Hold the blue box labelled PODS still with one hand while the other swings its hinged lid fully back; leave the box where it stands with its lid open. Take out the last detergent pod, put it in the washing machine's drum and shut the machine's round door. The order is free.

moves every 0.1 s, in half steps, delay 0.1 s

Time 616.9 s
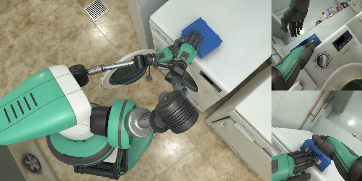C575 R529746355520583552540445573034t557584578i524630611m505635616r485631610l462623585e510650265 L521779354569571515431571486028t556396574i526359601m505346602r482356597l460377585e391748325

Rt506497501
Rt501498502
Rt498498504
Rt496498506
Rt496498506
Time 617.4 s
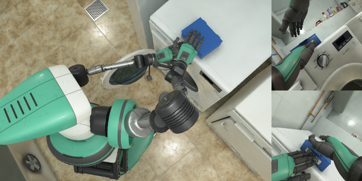C575 R529746355520583552540445573039t566578583i524630611m505635616r485631610l462623585e510650265 L521779354569571515431571486028t556396574i526359601m505346602r482356597l460377585e391748325

Rt498497506
Rt499498505
Rt499498504
Rt499499503
Rt499499502
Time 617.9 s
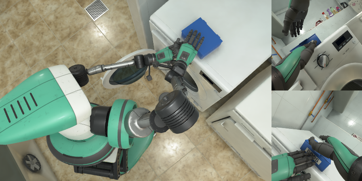C575 R529746355520583552540445573043t562574591i524630611m505635616r485631610l462623585e510650265 L521779354569571515431571486028t556396574i526359601m505346602r482356597l460377585e391748325

R500498500500498500500t499499501
R502498501498492499500e508506483
R504496501498486499500t499500500e518514466
R507496500496478499500e529524446
R510494500494472498500t499501499e534534436
R510494500494468498500e537542432 Lr500499500
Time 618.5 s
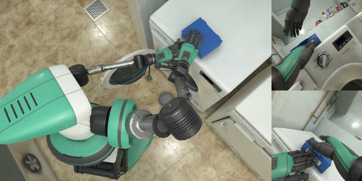C575 R529745355516584552533445577044t561574592i524630611m505635616r485631610l462623585e513653259 L521779354569571515431571485028t556396574i526359600m505346602r482356597l460377585e390748325

R510492500494464498500t500501498
R512492501491464498500t500500499
R512492501487468497500t500499501
R510492500478474499500t500499502
R507488500471484498500
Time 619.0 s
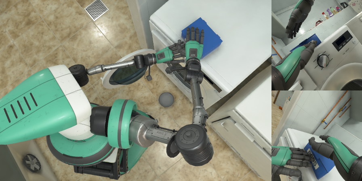C575 R532743355502587549507451587043t560574591i524630611m505635616r485631610l462623585e524669240 L521779354569571515431571486028t556396574i526359600m505346602r482355597l460377585e391748325

R503486500466496499500e512522501
R498486496466508499500e492464527
R495490496472518501500t501500500e476432537
R494494498480526500500t501501499e462412544
R491500498491530498500e452414546
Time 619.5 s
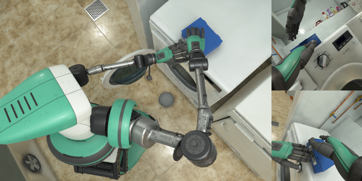C575 R532741354501597523506477597044t561574593i524630611m505635616r485631610l462623585e526673240 L521779354569571515431571485028t556396574i526359600m505346602r482355597l460377585e391748325

R487502500501530498500t500501498e459436534
R484506498506530499500e492488507
R487508500508534499500e528538486
R490508503510536497500t500499501
R490510503511536496500t500499502
